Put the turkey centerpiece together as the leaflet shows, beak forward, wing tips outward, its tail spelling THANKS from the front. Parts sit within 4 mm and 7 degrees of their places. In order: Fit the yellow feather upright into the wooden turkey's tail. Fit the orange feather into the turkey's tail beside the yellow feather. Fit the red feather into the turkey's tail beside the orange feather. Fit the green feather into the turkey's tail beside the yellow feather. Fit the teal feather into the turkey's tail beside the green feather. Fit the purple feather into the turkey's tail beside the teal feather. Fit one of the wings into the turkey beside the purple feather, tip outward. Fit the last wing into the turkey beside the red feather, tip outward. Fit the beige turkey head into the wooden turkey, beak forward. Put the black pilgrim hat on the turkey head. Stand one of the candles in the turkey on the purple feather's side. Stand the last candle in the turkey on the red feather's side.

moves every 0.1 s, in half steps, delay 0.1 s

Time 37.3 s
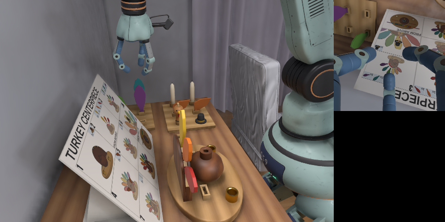C528 R474547407492598520478518404041t500471646i525514647m475514647e567472398

R452528591488470489500
R451536587489472491500
R450544586489476493500
R447554577492480497500
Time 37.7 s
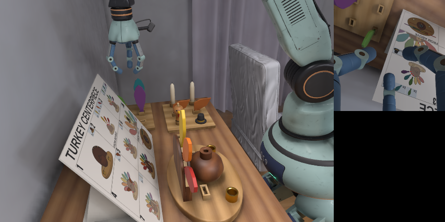C528 R464554427497600509501509400041t500471646i525514647m475514647e553479404

R447562567495484497500
R449572549496488495500
R455578528497492497500
R469572503498494501500
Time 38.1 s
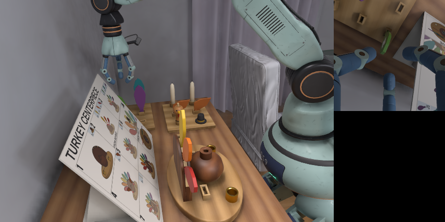C528 R453568439500600503512503401041t500471646i525514647m475514647e537491413

R483556486
R493532485
R498510494500500500500
hold
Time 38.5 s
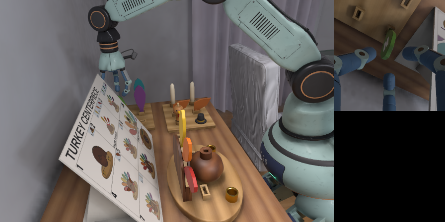C528 R449578438499600503514503401041t500471646i525514647m475514647e532497414

hold
R503526500t500506500i495497500m505497500
R503550500502502499500t500512500i489494500m511494500
R501556502t500512500i489494500
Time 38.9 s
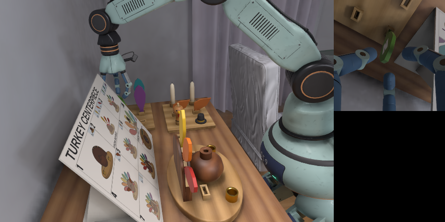C528 R449582438500600503514503401037t500474646i523513647m477513647e531497414

R498548501t500512500i489493500m511494500
R500534500t500503499i496497498m504498498
R500518500t500507497i491494495m510495495
R500508500t500502499i497498498m503498498
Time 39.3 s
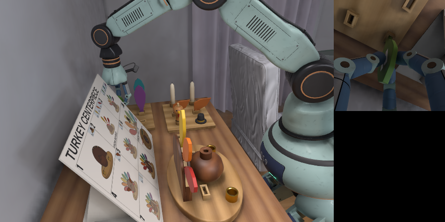C528 R449591438500600503514503401013t500485646i512507646m488507646e529500415

Rt500507498i492495497m507495497
Rt500511495i489492494m510492495
R500498500t500513494i487491492m512491493
R500480500i490491493
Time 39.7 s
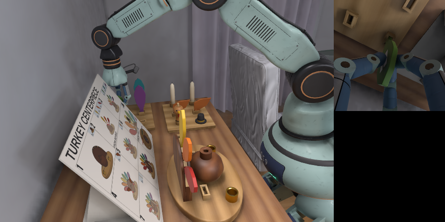C528 R449592438500600503514503401004t500487646i506505644m493505644e528500415

R502456499500502500500t500513493i491492494m508492494
R512438495498512501500i492491494
R520430493497522500500
R529430485496530498500
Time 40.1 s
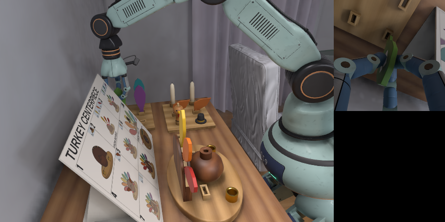C528 R451582437500600503508503400003t500487646i506505644m494505644e531497414

R534436479494534500500
R538442470493536498500i493490494m507491494
R538446465495538497500
R540452460495538497500
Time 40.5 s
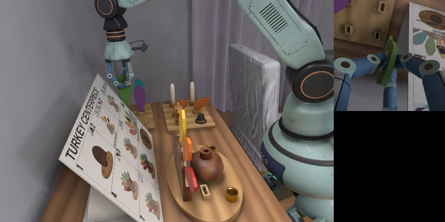C528 R459568432501600499482499402003t500487646i506505644m494505644e539489412

R543456455495536497500
R544460449495536497500i493490494m506490495
R544464447493536495500
R544472447493536495500
